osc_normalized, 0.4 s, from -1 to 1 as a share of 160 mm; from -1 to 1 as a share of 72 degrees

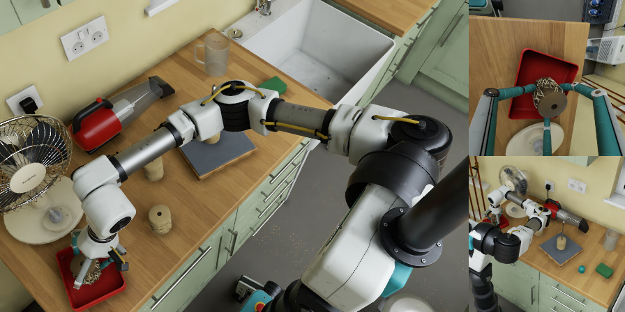R 478 287 46, 21 29 -93, 55 76 36, 57, tips 0 -33 198, 31 18 200, -30 18 199. Camera 82 339 995, 28 -48 -83, -78 -61 9

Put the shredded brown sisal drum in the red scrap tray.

[0.002, -0.002, -0.003, 0.000, 0.000, 0.000, 0.19, 0.000, -0.056, 0.006, 0.047, 0.029, 0.001, -0.040, 0.020, 0.001]
